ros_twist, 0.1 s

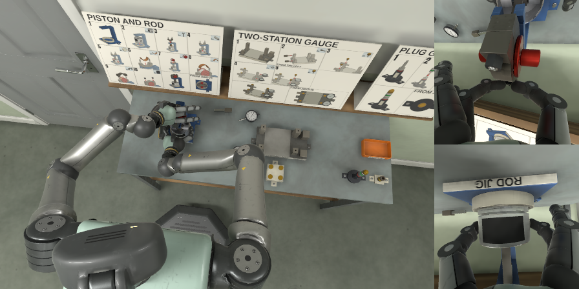R 561 59 57, 87 0 -50, 0 100 0, 77, tips 0 -52 145, 23 78 145, 0 43 145, -23 77 145. L 598 53 215, 65 -29 -70, 27 95 -14, 7, tips 0 16 129, 23 -91 138, 0 -9 131, -23 -91 139. Base. Camera 156 -157 1307, 27 3 -96, 12 -99 0

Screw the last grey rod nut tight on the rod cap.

right_twist: {linear: {x: 0.000, y: 0.000, z: 0.000}, angular: {x: 0.00, y: 0.00, z: 0.00}}
right_gripper: {position: 0.062}
right_thumb: {thumb_x: 0.000, thumb_y: 0.000, thumb_z: 0.000}
right_index: {index_x: 0.000, index_y: 0.000, index_z: 0.000}
right_middle: {middle_x: 0.000, middle_y: 0.000, middle_z: 0.000}
right_ring: {ring_x: 0.000, ring_y: 0.000, ring_z: 0.000}
left_twist: {linear: {x: 0.000, y: 0.000, z: 0.000}, angular: {x: 0.00, y: 0.00, z: 0.00}}
left_gripper: {position: 0.000}
left_thumb: {thumb_x: 0.000, thumb_y: 0.035, thumb_z: 0.015}
left_index: {index_x: 0.000, index_y: 0.010, index_z: 0.018}
left_middle: {middle_x: 0.000, middle_y: -0.050, middle_z: 0.030}
left_ring: {ring_x: 0.000, ring_y: 0.011, ring_z: 0.013}
cmd_vel: {linear: {x: 0.000, y: 0.000}, angular: {z: 0.00}}
